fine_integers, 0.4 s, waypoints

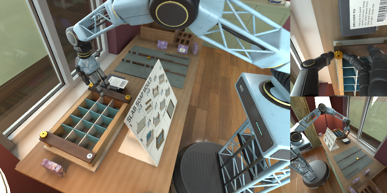R 890 -134 119, 1 0 -100, -93 38 -1, 24, tips 0 -25 176, 30 94 176, 0 23 178, -30 99 175. Base. Camera 549 500 726, 4 -70 -72, -99 -12 6
89033,-13446,11852,-17510,26009,-59,2409,0,-2476,17590,3034,9398,17649,0,2263,17800,-3034,9917,17498,0,0,0

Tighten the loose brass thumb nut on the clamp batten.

88987,-13438,11957,-20452,23761,-34,2577,0,-2511,17505,3034,9492,17640,0,2361,17804,-3034,9921,17495,-4,0,1
